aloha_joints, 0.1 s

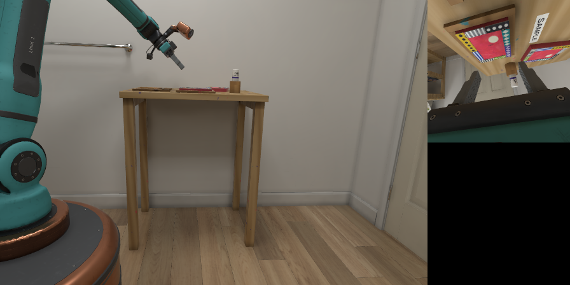R joints 3 11 98 -46 60 86, 809 -176 917, 25 -64 -73, 93 36 1, 70. Camera -444 -681 869, 94 25 -23, 26 -96 3
[0.049, 0.188, 1.707, -0.807, 1.045, 1.507, 0.64]

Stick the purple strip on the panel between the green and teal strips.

[-0.001, 0.131, 1.734, -0.773, 1.101, 1.509, 0.64]
